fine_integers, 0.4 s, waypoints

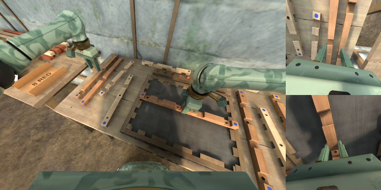R 402 -203 39, 0 2 -100, -93 36 0, 28. L 629 276 103, 0 0 -100, 45 89 0, 44. Base. Head 0 54. Camera 182 0 452, 59 0 -81, 0 -100 0
40176,-20286,3904,-17733,25785,199,2756,62863,27560,10274,7262,30516,-59,4412,0,0,0,-4,9432

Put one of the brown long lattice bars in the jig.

40089,-20304,2996,-17729,25784,195,1727,62846,27548,10290,7261,30514,-57,4412,1,-18,6,-30,9451
